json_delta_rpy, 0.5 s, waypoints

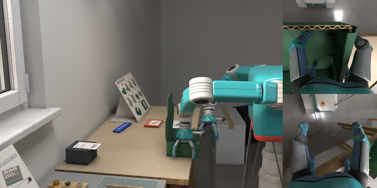R 338 -258 723, -2 50 -87, 76 57 31, 126, tips 0 -72 124, 72 0 123, 0 72 123, -72 0 123. L 437 137 766, 0 4 -100, -72 69 3, 114, tips 0 64 123, 64 0 123, 0 -64 123, -64 0 123. Base. Camera 280 1746 1410, 22 -95 -21, -98 -22 -1

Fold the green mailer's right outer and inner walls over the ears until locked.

{"right": {"position": {"x": 0.7, "y": 32.0, "z": 34.6}, "rotation": {"roll": 0.1, "pitch": -0.5, "yaw": 0.9}, "index": {"index_x": -0.1, "index_y": 0.0, "index_z": 0.4}, "middle": {"middle_x": 0.0, "middle_y": -0.2, "middle_z": -0.1}, "ring": {"ring_x": -0.3, "ring_y": 0.0, "ring_z": -0.1}}, "left": {"position": {"x": -0.4, "y": 1.0, "z": -4.6}, "rotation": {"roll": 1.0, "pitch": 0.3, "yaw": 0.2}, "grip": 0.90, "thumb": {"thumb_x": 0.0, "thumb_y": -0.8, "thumb_z": -0.1}, "index": {"index_x": 0.0, "index_y": 0.0, "index_z": -0.9}, "middle": {"middle_x": 0.0, "middle_y": 0.8, "middle_z": 0.8}, "ring": {"ring_x": -0.2, "ring_y": 0.0, "ring_z": 0.2}}, "base": {"forward": 0.1, "left": 0.0, "turn_left": 0.0}}
